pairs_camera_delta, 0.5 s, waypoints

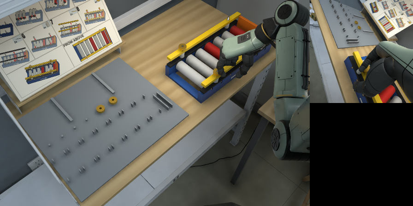R 254 -99 999, 2 60 80, -99 -11 10, 18, tips 19 29 148, 21 79 149, 8 52 81, -13 49 76. Base. Camera 855, -1 -61 -80

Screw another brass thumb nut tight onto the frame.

position x=-28 y=+5 z=-2 rotation rx=-0.2 ry=+0.0 rz=-0.2 grip=+4 thumb thumb_x=+0 thumb_y=+0 thumb_z=+0 index index_x=-1 index_y=+6 index_z=+1 middle middle_x=+0 middle_y=+0 middle_z=+6 ring ring_x=+0 ring_y=+0 ring_z=+3 | base forward=+0 left=+0 turn_left=+0.1
